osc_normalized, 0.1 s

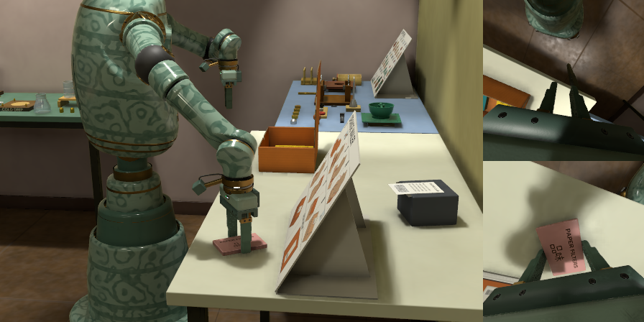R 272 -726 14, 0 0 -100, -27 96 0, 68. L 330 135 138, -1 0 -100, -1 100 0, 26. Base. Camera 143 -2059 610, 10 95 -29, 99 -11 -2

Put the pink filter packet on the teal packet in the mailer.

[0.005, 0.016, 0.121, 0.001, 0.002, -0.008, -0.22, 0.000, 0.000, 0.000, 0.000, 0.000, 0.000, 0.54, 0.000, 0.000, 0.000]
